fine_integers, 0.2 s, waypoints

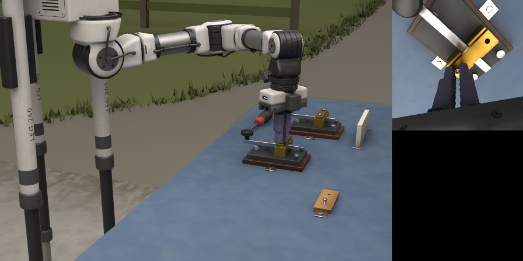R 715 85 923, 0 0 -100, 47 88 0, 7. Base. Camera 1183 -1183 1375, -46 83 -31, 87 49 0
71506,8527,92348,7541,30476,48,746,0,0,0

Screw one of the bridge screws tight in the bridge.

71498,8549,92266,7419,30505,49,2246,-3,1,2
